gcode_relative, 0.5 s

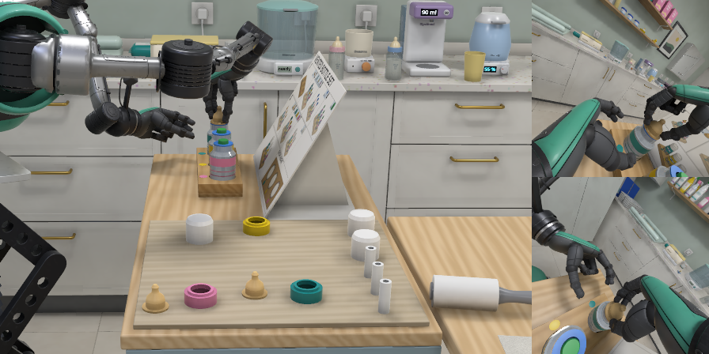R 564 -45 125, 0 2 -100, 0 100 2, 27, tips 15 24 124, 24 67 126, 6 66 125, -10 42 56, -22 42 51. L 504 -5 89, 80 -48 -36, -51 -86 -1, 66, tips 15 -6 124, 24 -87 126, 6 -87 125, -10 -40 66, -22 -39 60. Base. Camera -542 -1703 642, 57 76 -32, 80 -59 2

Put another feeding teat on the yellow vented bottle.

T1 G91 G1 X-2.7 Y-5.7 Z33.1 A0.0 B0.0 C0.0 S55.6
T1 M100 (thumb) -0.1 -14.4 0.0
T1 M100 (index) 0.1 15.2 0.0
T1 M100 (middle) 0.0 16.3 0.1
T1 M100 (ring) 0.5 -1.0 5.3
T1 M100 (little) 0.1 -2.1 4.7
T2 G91 G1 X0.0 Y0.0 Z0.0 A0.0 B0.0 C0.0 S66.4
